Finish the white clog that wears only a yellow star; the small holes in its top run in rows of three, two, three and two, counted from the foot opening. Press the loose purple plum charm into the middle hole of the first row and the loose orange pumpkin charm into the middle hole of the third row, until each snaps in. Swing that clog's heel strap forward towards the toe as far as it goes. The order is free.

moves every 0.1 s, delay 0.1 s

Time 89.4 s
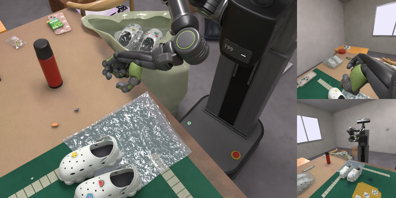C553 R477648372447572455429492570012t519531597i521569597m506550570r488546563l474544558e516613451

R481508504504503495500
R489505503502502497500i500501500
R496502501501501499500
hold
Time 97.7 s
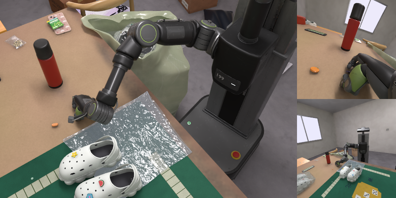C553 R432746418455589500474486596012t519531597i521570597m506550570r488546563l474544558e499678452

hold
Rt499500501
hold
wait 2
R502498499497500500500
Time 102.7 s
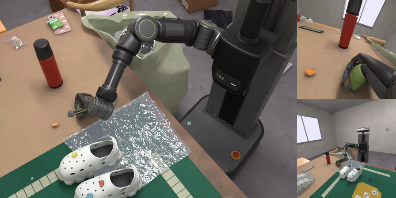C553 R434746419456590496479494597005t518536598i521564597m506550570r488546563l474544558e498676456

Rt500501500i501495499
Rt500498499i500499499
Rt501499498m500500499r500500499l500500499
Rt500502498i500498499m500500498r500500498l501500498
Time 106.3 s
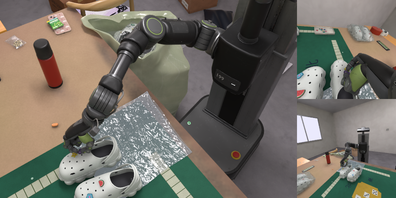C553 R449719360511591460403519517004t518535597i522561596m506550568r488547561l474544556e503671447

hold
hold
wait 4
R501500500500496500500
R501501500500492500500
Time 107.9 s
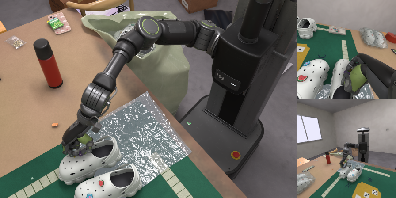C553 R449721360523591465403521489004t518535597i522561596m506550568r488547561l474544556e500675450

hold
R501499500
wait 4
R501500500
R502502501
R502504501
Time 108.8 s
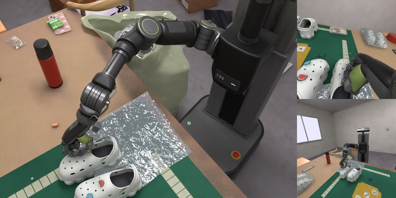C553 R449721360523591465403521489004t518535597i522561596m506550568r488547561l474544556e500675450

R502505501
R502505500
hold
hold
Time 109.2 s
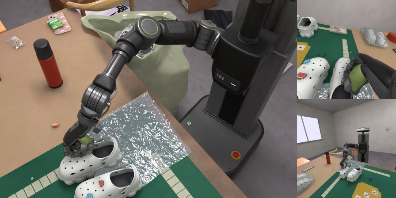C553 R450723360523591465403521489003t519536597i522560596m506550568r488547561l474544556e500675451

Rt500501500i500499500
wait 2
Ri500501500
Rt500499500i500504500m500500501r500500501l500500501
Rt500497501i499507501m500500502r500500502
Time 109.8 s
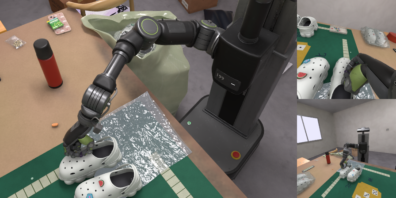C553 R450723360523591465403521489003t519536597i522562596m506550568r488547561l474544556e500675451

Ri499507501
Rt500497501i499505501m500500502r500500502l500499502
Rt499497501
Rt499497501i499502501
Rt499497501
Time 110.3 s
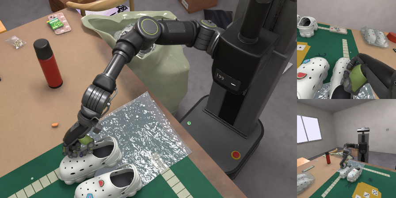C553 R450723360523591465403521489009t519533597i521567597m506549570r488547564l474543558e500675451

Ri499502501
hold
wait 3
R503492501500501500500t499497501i499503501
R503484504500502500500t499491502i499509501
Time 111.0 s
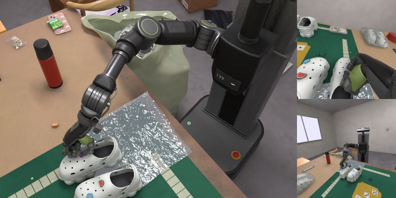C553 R450722360523591465403521489011t518532597i520569598m506549570r488547564l474543558e500675451

R499482509500507502500t500493501i499507500
R494487514501511503500t501496500i500503500
R489493517501515504500t501500499
R486497519501518504500i500499500
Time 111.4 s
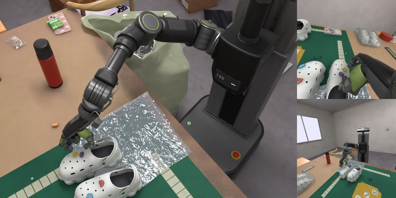C553 R447717365515592463402517503020t518526598i520575598m506549570r488547564l474543558e500671454

R485498519501519504500
R485500520502519505500
R485500520502519505500
R486500520501519505500
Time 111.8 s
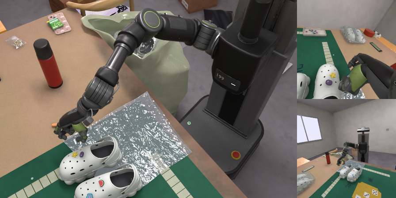C553 R440718373499593463405511529020t519526598i520574598m506549570r488547564l474543558e501669454

R486500519501519505500
R485500519501519505500
R485501520502519504500
R486503520502518504500
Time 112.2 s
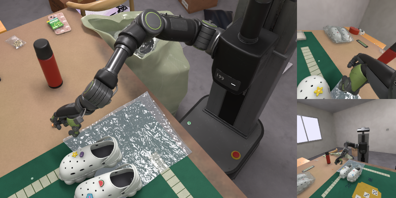C553 R433718381484593466415505553020t519526598i520574598m506549570r488547564l474543558e502669452

R486509521502519505500
R487516520501519505500
R488525522501519505500
R488531523501518504500
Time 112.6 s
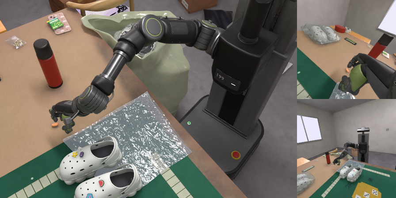C553 R426726391469592475435499576020t519526598i520574598m506549570r488547564l474543558e502673448

R490532521502517504500
R492530518501515504500
R494525516501512503500
R495518512501509502500
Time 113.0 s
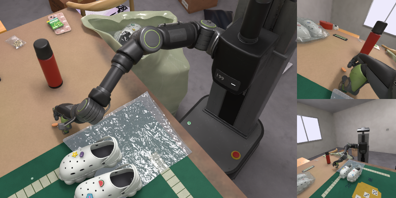C553 R422738398461590483451495587020t519526598i520574598m506549570r488547564l474543558e501680444

R497511508501506502500
R499506504500503501500
hold
hold
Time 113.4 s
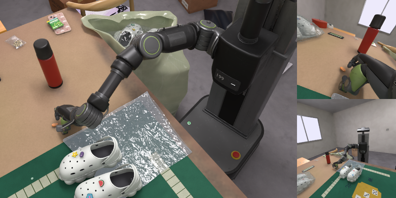C553 R422740400459590485454494589020t519526598i520574598m506549570r488547564l474543558e501683443

R501499500
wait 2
R497501498501500501500
R493503497
R492508496
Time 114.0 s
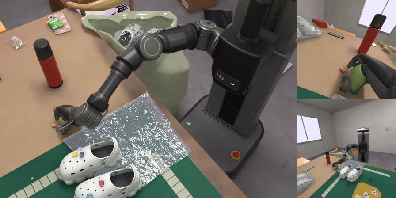C553 R420742399458590486454493589020t519526598i520574598m506549570r488547564l474543558e502685441

R494510497500500501500
R498508498
R500504499
R501501500
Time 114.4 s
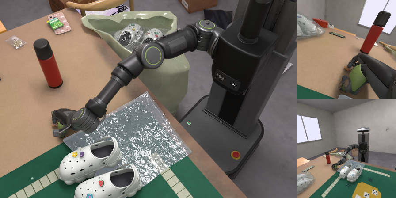C553 R418745398458590486454493589020t519526598i520574598m506549570r488547564l474543558e503690438

hold
hold
hold
hold
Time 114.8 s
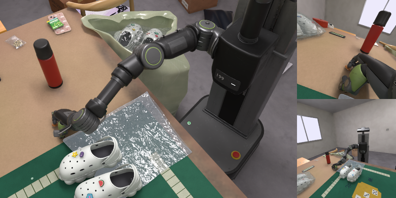C553 R418745398458590486454493589020t519526598i520574598m506549570r488547564l474543558e503690438

hold
hold
hold
Re497505503
Re495510506
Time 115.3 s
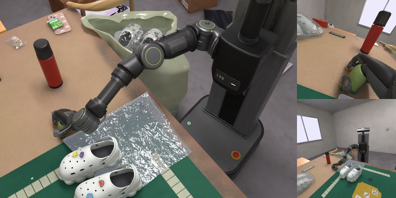C553 R418745398458590485454493589020t519526598i520574598m506549570r488547564l474543558e502690439

hold
Re498510503
Re498510503
Re498510503
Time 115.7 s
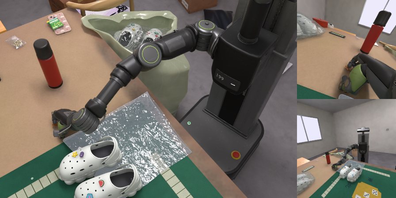C553 R418745398458590486454493589020t519526598i520574598m506549570r488547564l474543558e501692440

Re498510503
Re498510503
Re497511503
Re497511503
Re497511503
Re497511503
Re498512504
R501499498
R502498496
R502499495
R502499495
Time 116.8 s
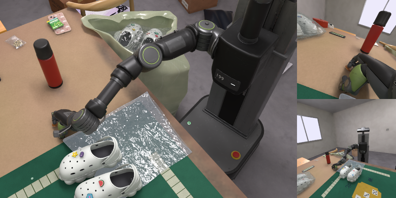C553 R418745397458590486454493589020t519526598i520574598m506549570r488547564l474543558e502693438

R501499495
R502498494
R502499494
R502499495e509515488
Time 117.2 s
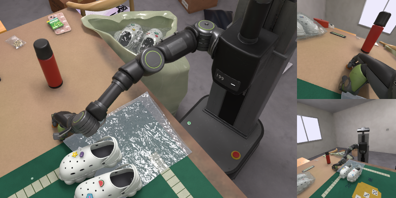C553 R419745395458590486454493589020t519526598i520574598m506549570r488547564l474543558e505696435

R502499496e511523487
R502500498e510516487
R501498501e510507488
R502497503501502500500e509500490
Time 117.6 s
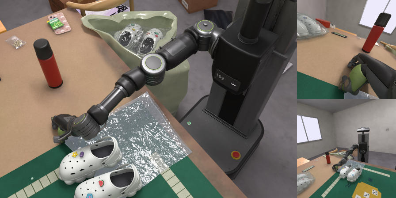C553 R419744392458589485454493588020t519526598i520574598m506549570r488547564l474543558e508700430

R502496501e507497492
R501493498e504495494
Re503497497
R501497499
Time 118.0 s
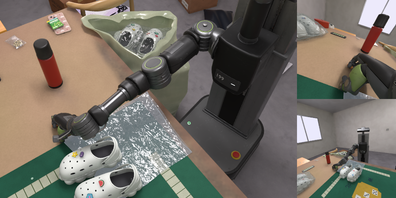C553 R419743393458590486455493589020t519526598i520574598m506549570r488547564l474543558e510699428

R501498500500500500500
R501498500e502498499
Re503498498
hold
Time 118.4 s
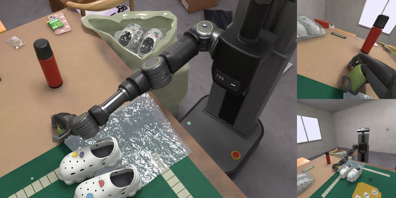C553 R419743393458590486455493589020t519526598i520574598m506549570r488547564l474543558e511699428

hold
hold
hold
R499499503e488511517
R499498508e478520531
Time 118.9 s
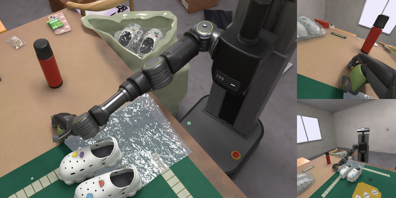C553 R419743393458590486455493589020t519526598i520574598m506549570r488547564l474543558e509700429

R501499513
R502496515499500500500
R503497515
R502498511
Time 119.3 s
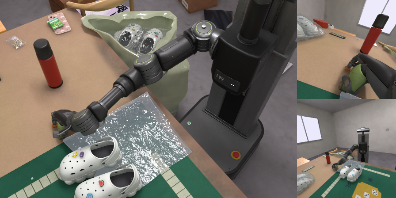C553 R419742398458590485455493589020t519526598i520574598m506549570r488547564l474543558e501708443

R501498506
hold
hold
hold
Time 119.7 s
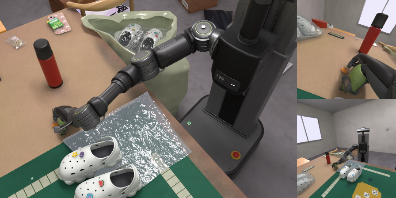C553 R419742400458590485455493589020t519526598i520574598m506549570r488547564l474543558e500708445

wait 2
R495499504499500500500
R489500506
R490504506
R495508503500499500500
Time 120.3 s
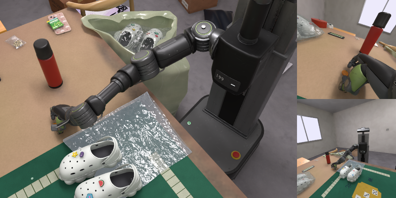C553 R416743402459590485455494589020t519526598i520574598m506549570r488547564l474543558e500707444

R499508501
R500505501
hold
hold
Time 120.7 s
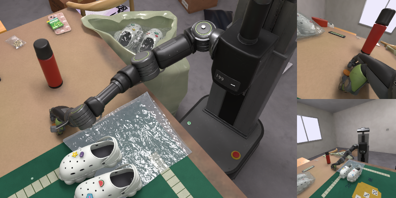C553 R415746402459590484454494589020t519526598i520574598m506549570r488547564l474543558e500708444

hold
Rt500505500i501495500
hold
Ri501495500
Ri501495499
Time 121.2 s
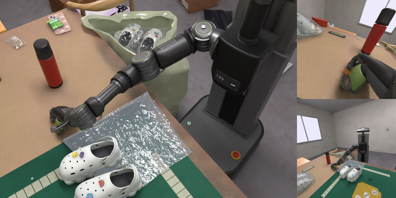C553 R416746402459590484454494589013t519530598i521570598m506549570r488547564l474543558e500708444

Ri501495499
Rt500502500i501495499
R501499500t499503500i500495499
Rt500504500i500495499
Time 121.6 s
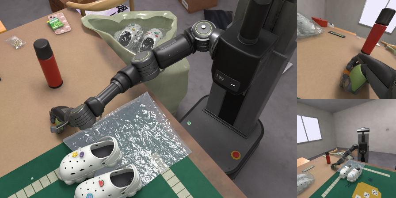C553 R415746402459590484454494589008t519532598i522564597m506549570r488547564l474543558e500708444

Rt500501500i499500500
Rt500500498i500499499m500500499r500500499l500500499
Rm500500498r500500498
Rt500501499i500497499l500500498
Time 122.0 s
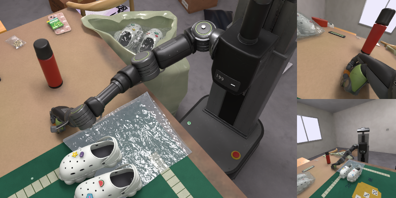C553 R416746402459590484454494589008t518532597i521564597m506550570r488547563l474543558e500708444

Ri500498499m500500498r500500498
hold
Rl500501499
R501498500
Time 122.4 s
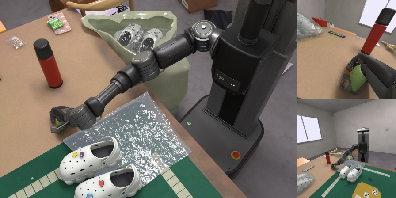C553 R416746402459590484454494589007t518533598i521563596m506550568r488547561l474544556e500708444

R501494500i500499500
R501488500
R502479499500498500500
R503471496499496499500
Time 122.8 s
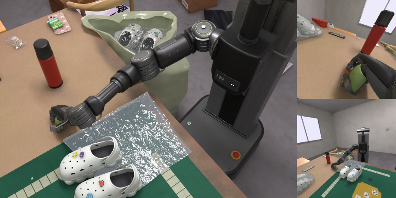C553 R416742402459590484453494588007t518533598i521563597m506550568r488547561l474544555e500707445

R506462491498491498500
R508458486498486497500
R510454483497482496500
R511455481497481496500
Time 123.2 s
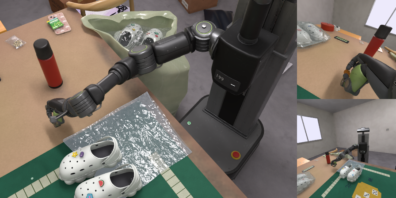C553 R418726396466591475439499579007t518533598i521563597m506550568r488547561l474544555e497702449

R512459478497480496500
R513468475497480496500e498482503
R516481470497480496500
R518492467497480496500
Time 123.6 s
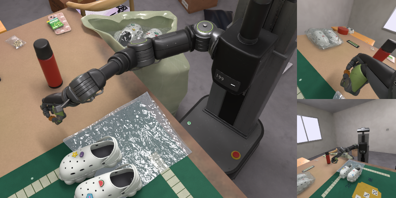C553 R424713386480591464420506559007t518533598i521563597m506550568r488547561l474544555e497696450

R519499463497480495500
R519500463496480495500
R519501463496480496500
R519502463496480496500
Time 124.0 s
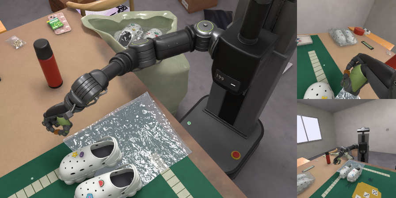C553 R433714370499590456406514531007t518533598i521563597m506550568r488547561l474544555e498695446

R518505465497482496500
R517509468498485497500
R513514477498491499500
R509517485499496499500
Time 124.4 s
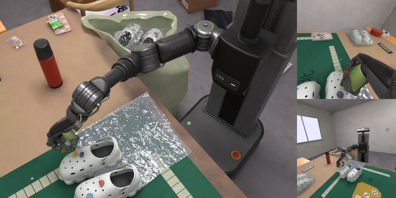C553 R438717359510588455403519514007t518533598i521563597m506550568r488547561l474544555e501695440

R505514492
R503507496500500500500
R502502499
hold
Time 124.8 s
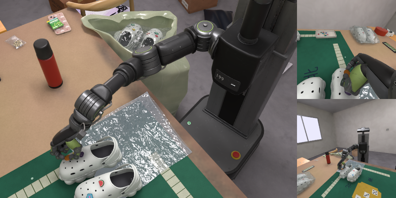C553 R440722356511588454403519513007t518533598i521563597m506550568r488547561l474544555e502696439

hold
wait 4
R501499500501498500500
R501500500502496500500
R501501499503494500500
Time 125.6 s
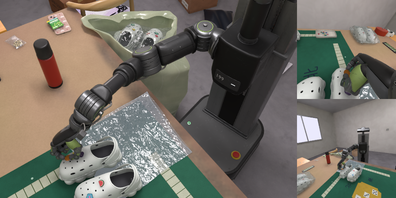C553 R440722356513589456402519511007t518533598i521563597m506550568r488547561l474544555e502696439

R501502498504494500500
R502502498504494500500
R502503499503495500500
R501503500
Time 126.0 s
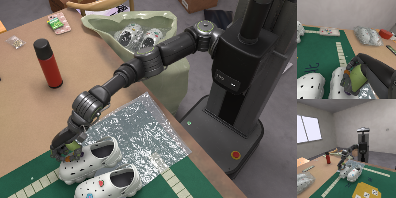C553 R440723356516591462402519503007t518533598i521563597m506550568r488547561l474544555e504694436

R501502500
hold
hold
R501499501
hold
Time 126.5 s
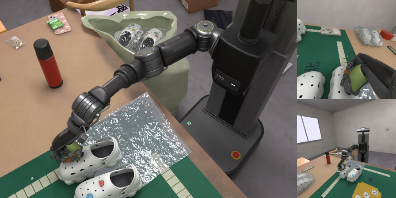C553 R440724356516591462402519503007t518533598i521563597m506550568r488547561l474544555e504695436

hold
R501500500
R502502500
R502504500
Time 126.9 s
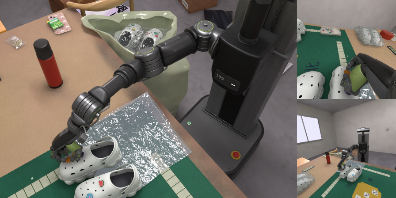C553 R440725356516591462402519503007t518533598i521563597m506550568r488547561l474544555e504695436

R502505501
hold
Rt500502499
R501499500
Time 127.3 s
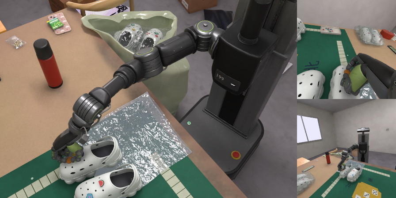C553 R440726356516591462402519503007t519534597i521563597m506550568r488547561l474544555e503696437

hold
hold
hold
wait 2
Rt500501500
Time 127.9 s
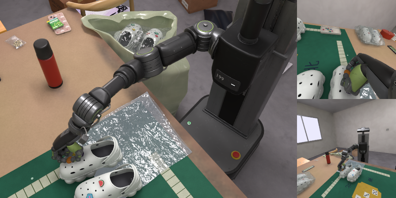C553 R440726356516591462402519503007t519534597i521563597m506550568r488547561l474544555e503696437

Rt500501500i500499500
Rt500499500i500501500
Rt500498500i500502500
Rt500497501i500503500
Rt500497500i500503500
